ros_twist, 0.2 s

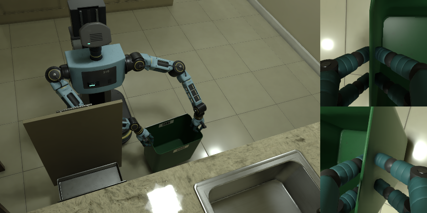R 382 255 306, 29 48 -83, 25 -87 -42, 0, tips 19 -6 131, 19 8 130, -19 7 130, -19 -7 131. L 379 617 306, 14 8 -99, 10 -99 -6, 0, tips 19 7 130, 19 -6 130, -19 -6 129, -19 7 130. Camera 1210 -190 1911, -54 31 -79, 36 93 12

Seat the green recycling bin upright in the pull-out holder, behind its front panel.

right_twist: {linear: {x: -0.002, y: -0.001, z: 0.071}, angular: {x: 0.00, y: 0.00, z: 0.00}}
right_gripper: {position: 0.000}
right_thumb: {thumb_x: 0.000, thumb_y: 0.000, thumb_z: 0.000}
right_index: {index_x: 0.000, index_y: 0.000, index_z: 0.000}
right_middle: {middle_x: 0.000, middle_y: 0.000, middle_z: 0.000}
right_ring: {ring_x: 0.000, ring_y: 0.000, ring_z: 0.000}
left_twist: {linear: {x: 0.003, y: 0.000, z: 0.073}, angular: {x: 0.00, y: 0.00, z: 0.00}}
left_gripper: {position: 0.000}
left_thumb: {thumb_x: 0.000, thumb_y: 0.000, thumb_z: 0.000}
left_index: {index_x: 0.000, index_y: 0.000, index_z: 0.000}
left_middle: {middle_x: 0.000, middle_y: 0.000, middle_z: 0.000}
left_ring: {ring_x: 0.000, ring_y: 0.000, ring_z: 0.000}
